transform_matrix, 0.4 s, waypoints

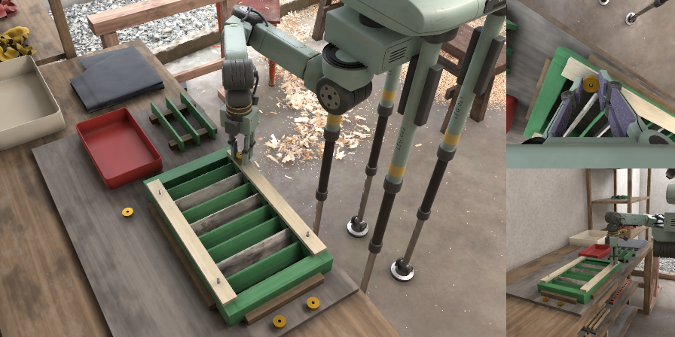R 513 -58 100, 0 0 -100, -48 88 0, 26. Base. Camera 1007 747 981, -39 -59 -71, -83 56 0
matrix: -0.877 -0.481 -0.003 0.513 -0.481 0.877 0.001 -0.058 0.002 0.002 -1.000 0.100; gripper: 0.026
base: 0.000 0.000 0.000

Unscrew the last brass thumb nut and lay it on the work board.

matrix: -0.904 0.427 -0.002 0.514 0.427 0.904 0.001 -0.057 0.002 0.000 -1.000 0.101; gripper: 0.037
